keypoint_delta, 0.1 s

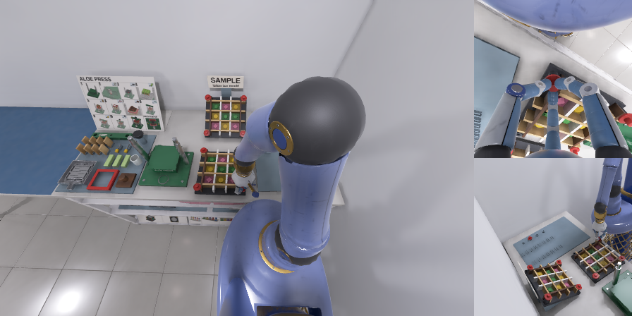R 25 665 279, 0 100 -1, -100 0 3, 9, tips 0 -12 145, 11 6 145, -12 7 145. Base. Head 1 57. Camera 734, 0 84 55, 100 0 0

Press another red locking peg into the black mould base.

R500499500491500500510500500t500509496i488493494m512493494 B500500500
